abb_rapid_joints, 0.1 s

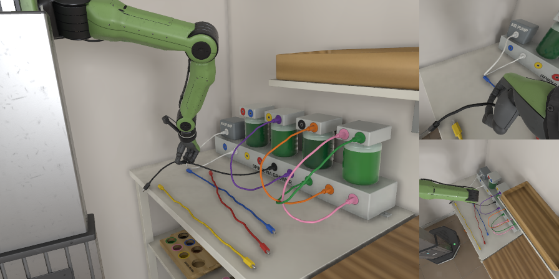R joints -60 68 100 -18 125, 219 -456 80, 10 41 -91, 62 -74 -26, 0, tips 18 36 106, 19 52 108, 6 45 63, -11 43 56. Torso joints 928. Base. Camera -884 -167 508, 90 -34 -28, -37 -93 -6
MoveAbsJ [-60.1,68.1,100.1,-17.6,125.2], vmax, fine, tool0;
g_MoveTo 0.0;
Set_thumb [17.9,35.6,106.0];
Set_index [19.1,52.0,107.9];
Set_middle [6.2,44.8,62.8];
Set_ring [-10.7,42.7,55.5];
Set_torso [928.2];
Set_base [0.0,0.0,0.0];

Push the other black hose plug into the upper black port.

MoveAbsJ [-57.0,65.4,100.7,-23.1,127.8], vmax, fine, tool0;
Set_thumb [18.1,42.9,102.8];
Set_index [20.5,44.8,103.7];
Set_middle [6.2,44.6,63.0];
Set_ring [-10.8,42.7,55.4];
Set_base [-0.2,0.0,0.0];
